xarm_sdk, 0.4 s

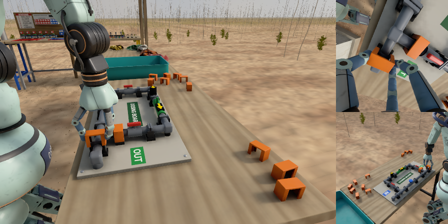R 222 -173 900, 1 0 -100, 96 -28 1, 29, tips 0 -56 146, 5 4 147, -4 4 147. Base. Camera 150 -676 1197, 43 79 -43, 88 -48 -1
arm.set_servo_cartesian([222.0, -173.3, 900.3, 179.4, -0.4, 74.0])
arm.set_gripper_position(176)
arm.move_thumb(0.0, -56.3, 146.0)
arm.move_index(4.9, 3.7, 147.0)
arm.move_middle(-4.2, 3.7, 146.8)
base.move(0.0, 0.0, 0.0)

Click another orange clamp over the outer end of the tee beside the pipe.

arm.set_servo_cartesian([222.5, -172.9, 868.7, 179.2, -0.1, 74.0])
arm.set_gripper_position(284)
arm.move_thumb(0.0, -10.3, 133.3)
arm.move_index(-36.6, -21.0, 96.3)
arm.move_middle(36.5, -21.1, 96.2)
